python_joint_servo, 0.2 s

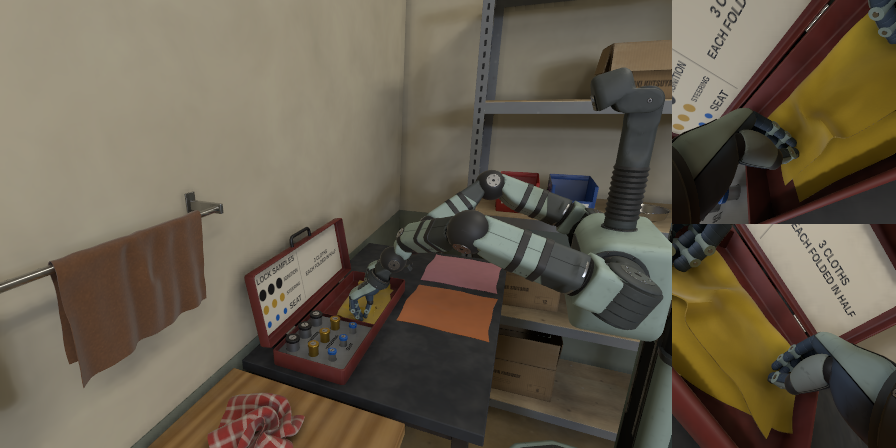R joints 116 3 34 76 24 5 -18, 663 -56 20, 12 3 -99, 98 17 13, 3, tips 13 32 105, 18 47 106, 3 46 105, -11 47 102. L joints 113 7 46 71 51 -2 -10, 637 110 19, -8 -1 -100, -97 -21 8, 0, tips 12 -33 105, 17 -46 106, 3 -44 105, -10 -40 102. Torso joints 598. Base. Camera 268 1049 616, 41 -86 -30, -90 -43 -2
right.servo_j([2.022, 0.055, 0.595, 1.331, 0.423, 0.090, -0.323])
right.gripper.move(0.003)
right.move_thumb(0.013, 0.032, 0.105)
right.move_index(0.018, 0.047, 0.106)
right.move_middle(0.003, 0.046, 0.105)
right.move_ring(-0.011, 0.047, 0.102)
left.servo_j([1.970, 0.115, 0.810, 1.241, 0.896, -0.029, -0.181])
left.gripper.move(0.000)
left.move_thumb(0.012, -0.033, 0.105)
left.move_index(0.017, -0.046, 0.106)
left.move_middle(0.003, -0.044, 0.105)
left.move_ring(-0.010, -0.040, 0.102)
torso.move(0.598)
base.move(0.000, 0.000, 0.000)

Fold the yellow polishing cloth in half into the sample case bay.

right.servo_j([2.014, 0.072, 0.582, 1.319, 0.381, 0.081, -0.361])
right.gripper.move(0.002)
right.move_thumb(0.012, 0.033, 0.105)
right.move_middle(0.004, 0.047, 0.105)
right.move_ring(-0.011, 0.047, 0.103)
left.servo_j([1.968, 0.111, 0.816, 1.236, 0.900, -0.059, -0.189])
left.move_thumb(0.013, -0.034, 0.104)
left.move_index(0.017, -0.044, 0.106)
left.move_ring(-0.010, -0.039, 0.102)
